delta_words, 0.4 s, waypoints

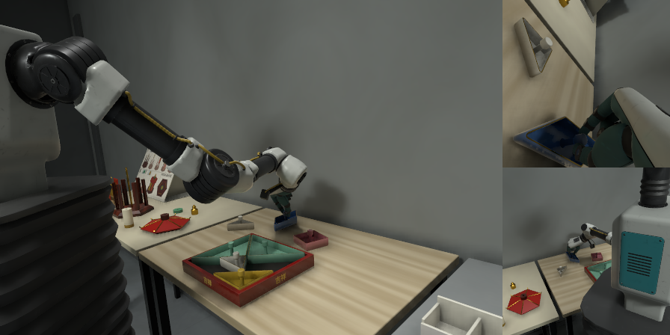R 84 353 1099, 23 91 33, -51 -17 84, 4, tips 15 31 124, 16 57 126, 6 44 69, -10 40 61, -21 39 55. Base. Camera 408, -2 17 99, 100 9 0

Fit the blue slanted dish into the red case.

R up 62 near 2 tipaway 0 close 4t501513496i502487495m500500496r500501496l500501498
